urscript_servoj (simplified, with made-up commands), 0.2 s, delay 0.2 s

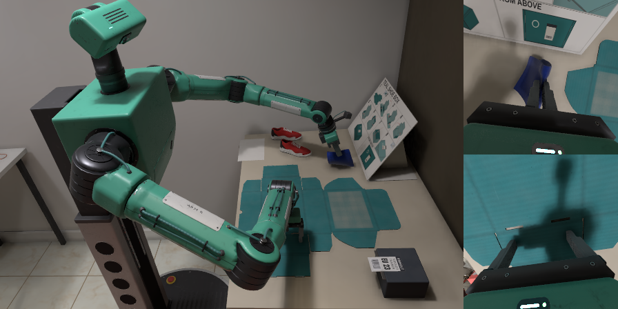R joints 64 18 -100 94 63 -75 -8, 486 -6 15, 0 -1 -100, 100 1 0, 100. L joints 55 48 -66 74 59 -61 27, 726 409 80, 37 0 -93, 1 -100 0, 7. Torso joints 719. Base. Camera 497 -858 940, -15 82 -55, 99 9 -12
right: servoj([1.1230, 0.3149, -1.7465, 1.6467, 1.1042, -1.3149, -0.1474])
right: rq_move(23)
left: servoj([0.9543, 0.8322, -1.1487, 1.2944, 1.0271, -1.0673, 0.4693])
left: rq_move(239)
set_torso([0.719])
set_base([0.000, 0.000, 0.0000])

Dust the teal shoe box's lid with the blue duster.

right: servoj([1.1162, 0.3113, -1.7498, 1.6332, 1.1041, -1.3071, -0.1556])
left: servoj([0.9109, 0.7620, -1.1989, 1.4267, 0.8561, -1.0694, 0.7156])
left: rq_move(243)
set_torso([0.718])
set_base([0.000, 0.000, 0.0002])
